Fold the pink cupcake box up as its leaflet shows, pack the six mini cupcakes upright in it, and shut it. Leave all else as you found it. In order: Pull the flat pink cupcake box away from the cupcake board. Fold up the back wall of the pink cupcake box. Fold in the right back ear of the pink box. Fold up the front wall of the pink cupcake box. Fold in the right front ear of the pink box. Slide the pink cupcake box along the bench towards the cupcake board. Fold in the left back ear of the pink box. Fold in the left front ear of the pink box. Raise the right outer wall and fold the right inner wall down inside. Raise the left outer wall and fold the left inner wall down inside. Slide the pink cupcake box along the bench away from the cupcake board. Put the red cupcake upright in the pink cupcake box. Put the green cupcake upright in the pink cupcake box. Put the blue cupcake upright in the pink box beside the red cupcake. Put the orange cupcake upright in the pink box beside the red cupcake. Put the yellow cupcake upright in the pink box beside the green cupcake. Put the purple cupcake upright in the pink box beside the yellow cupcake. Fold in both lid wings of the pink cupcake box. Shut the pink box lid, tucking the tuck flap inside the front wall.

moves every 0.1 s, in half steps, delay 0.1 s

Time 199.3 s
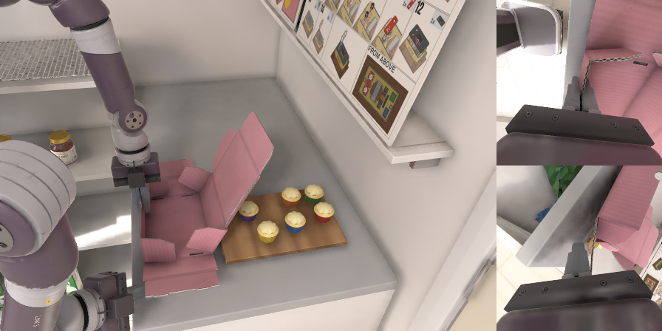C539 R462661362560547565489425565000e444568321 L446664413503599489598499520007e422540420

R508478530525492509530 L495518497523502504500
R510472531520490509500 L496510500517502503500
R511468525516490509540
R509468521509490508527
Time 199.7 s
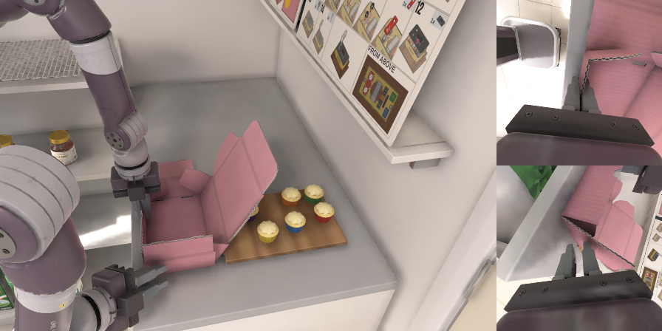C539 R464657367553539575491414550030e445567321 L446666412501600504598498520007e425542413

R503470523503490504521
R502476533490492501500
R502484542478494499500
R515490543474496497500
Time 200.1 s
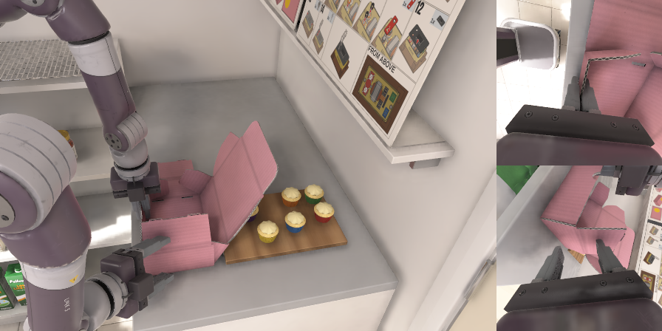C539 R466651372547540579492413549062e445559325 L446666412501600505598498520007e425542412

R533494539471496498500
R558498535473498499500
R573502530476500498500
R552502518485500498500
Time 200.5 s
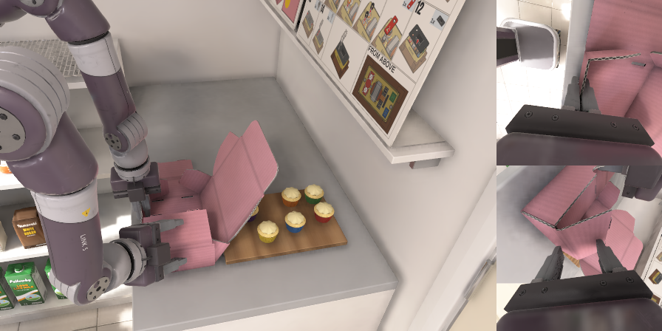C539 R473650381545554571489424564063e443550338 L446666412501600506598498520007e425542412

R519500506
hold
R500500500498500499500
hold
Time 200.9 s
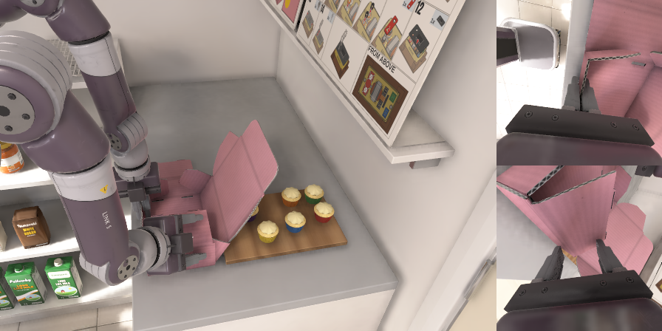C539 R480650383545558568488429569063e443548341 L446666412501600506598498521007e425542412

L496508500499502502529
L492504498495502502500
L491496495490502501540
L491460500491502500523
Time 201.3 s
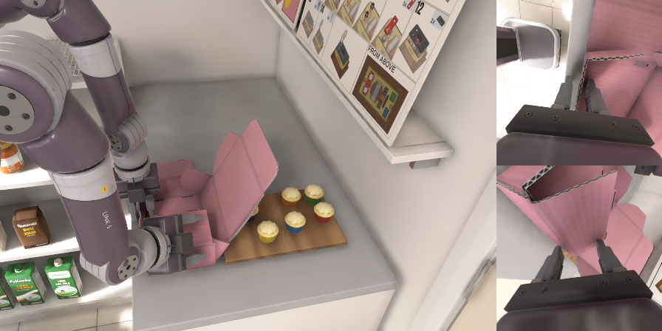C539 R480650383545558568488429569063e443548341 L445667412500600504598499520036e425542413

L490428506496500500514
L498418520
L511426534500500500514
R497500501 L533448551
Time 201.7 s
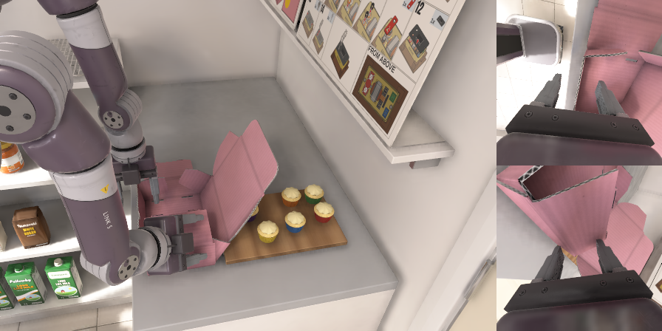C539 R480650383545558568488429569063e443548341 L445655413501600500598499520065e419532416

L552470563500500500515
L560482568
L558486565
L537490541
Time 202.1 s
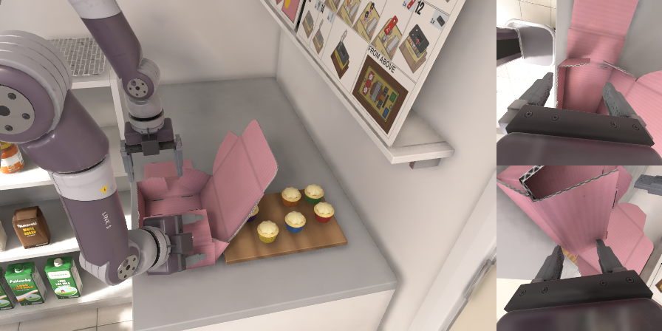C539 R480650383545558568488429569063e443548341 L455647426501600500598499520094e418529425

L512496516
hold
hold
hold
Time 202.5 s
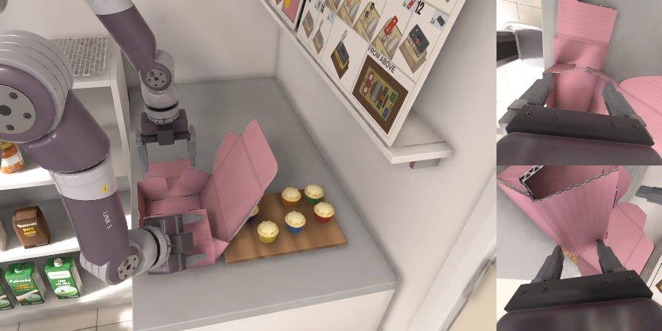C539 R480650383545558568488429569063e443548341 L459646431501600500598499520094e419531428

hold
L516518509502500497500
L529536514502498492500
L522536510
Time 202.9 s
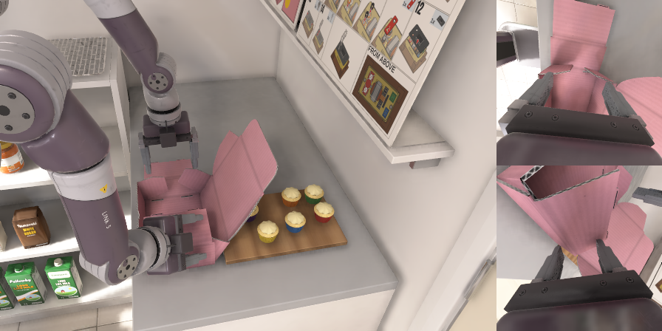C539 R480650383545558568488429569063e443548341 L462649432502600501598497520094e420532428

L507526504500500496500
L496514500501500494500
L488508498502500492500
L481510496
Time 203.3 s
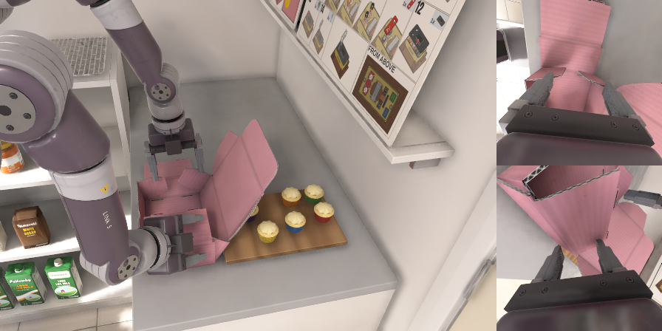C539 R480650383545558568488429569063e443548341 L464653433507600501598493521093e423536429

L479512497500500500478
L483510497498500503500
L486512497499500506479
L488514498499500511500
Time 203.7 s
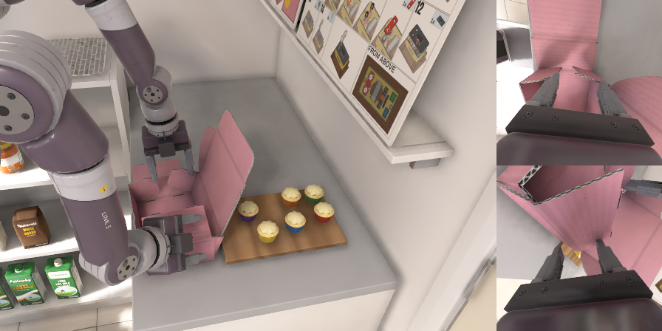C539 R480650383545558568488429569063e443548341 L460654432507600501598493521062e422536429

R499500502498500499500 L492516498498500512494
R499502502493500496500
R498504503485500494500 L496516500
R500506504482500492500
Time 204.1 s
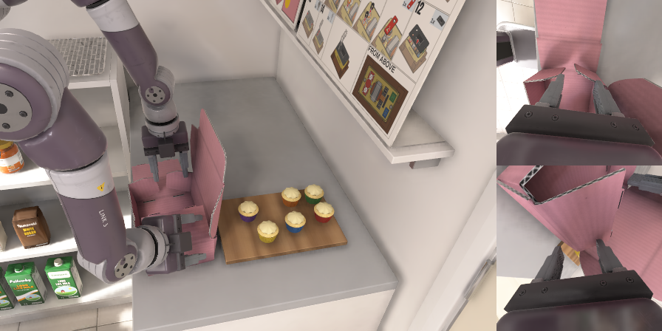C539 R480650383547559565486432572063e442548342 L459654432503600502598497521056e423537428

R500506504484500491500
R500504504490500494500
hold
hold
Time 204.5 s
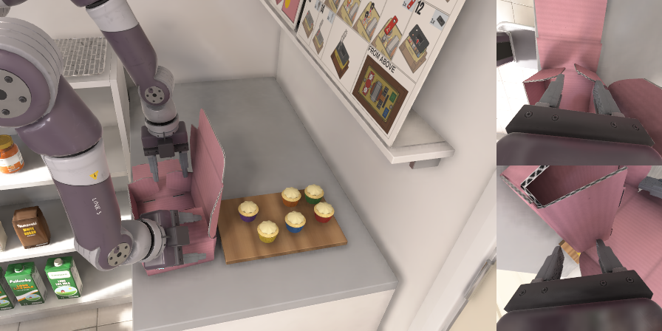C539 R480651383550563560483439578063e440547346 L459654432503600502598497521056e423537428

L497500501
L493484501
L479476500496490503500
L462474499497482501524
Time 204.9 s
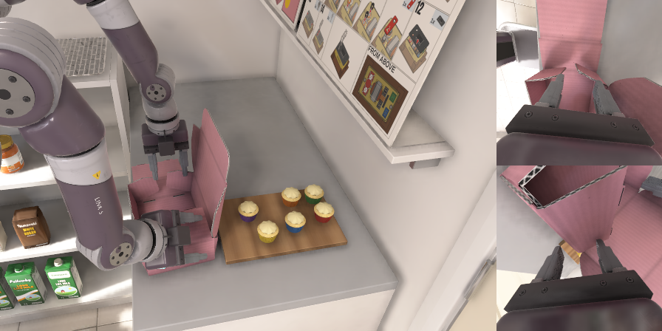C539 R480651384550563560483439578063e440547346 L459653432501600501598499522056e422536428

L468484500499488502500
L487494499
hold
hold
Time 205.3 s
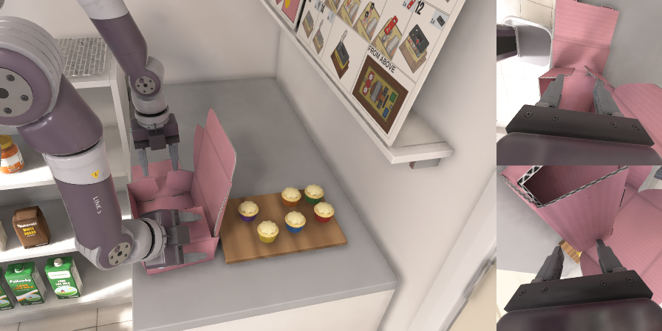C539 R480651383550563560483439578063e440546346 L454650432501600500596499529056e419531429

L500498500
hold
hold
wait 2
L497508501501498498500
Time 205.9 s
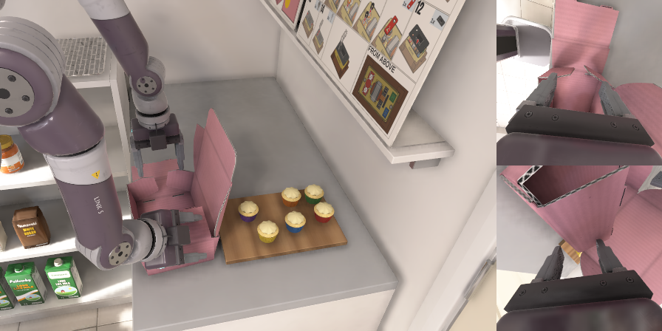C539 R480651383550563560483439578063e440546346 L454650432500600500596500529080e419531429

L497518501
L497520501501498498500
L497518501
L496512500499500502500
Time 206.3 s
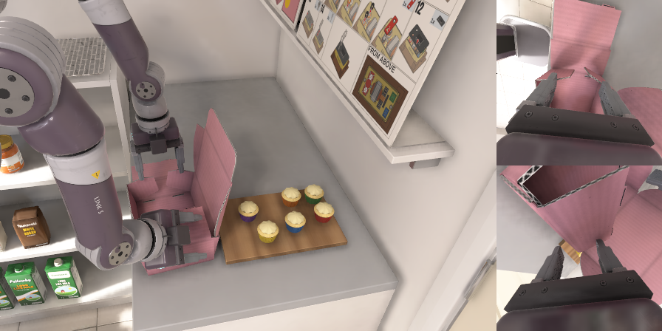C539 R480651383550563560483439578063e440546346 L454653432501600501595499530080e420533429

L492514498498500503494
L494518499
L496520500500500500482
L496520500
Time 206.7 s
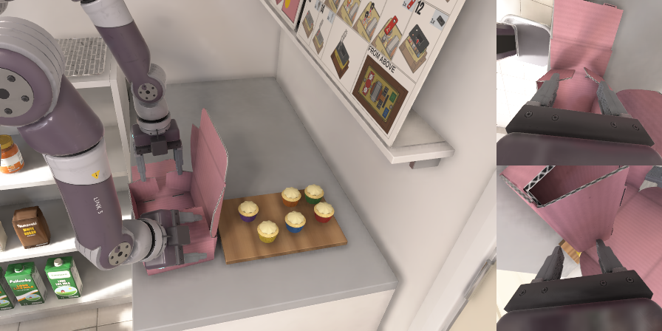C539 R480651383550563560483439578063e440546346 L454654432500600500595500530072e421534429

hold
L497514501500500500500
hold
hold
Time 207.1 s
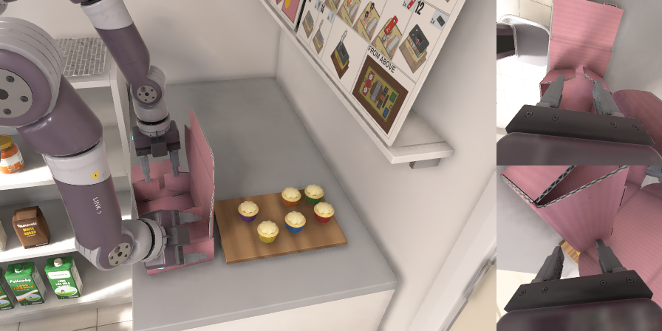C539 R480651383550563560483439578063e440547346 L454655432501600500595499531054e421535429

R499500511493490496497 L496514500
R498500520488482493500
R499504518480488491500
R499506511474498485500
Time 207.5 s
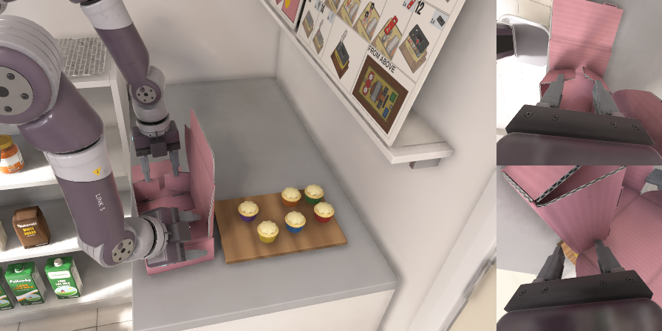C539 R479651385548564560477443579060e440546347 L454655432502600501595498531054e421535429

R498506508470504483500
R496508507469504482500
R497510505468502484500
R499510502468502487497
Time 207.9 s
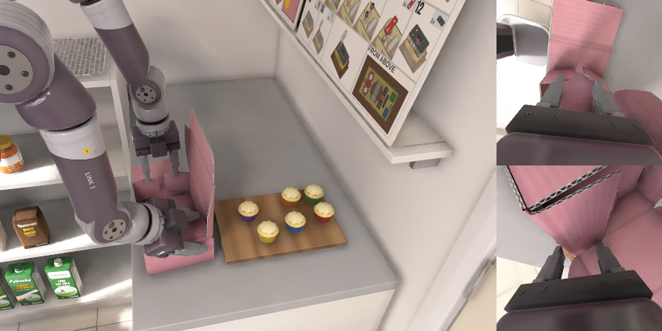C539 R479653387556569546471464589060e435545355 L454655432502600501595498531054e421535429

R499510502468502487500
R499510502468502487497
R500510500467502489500
R502512497467502489497
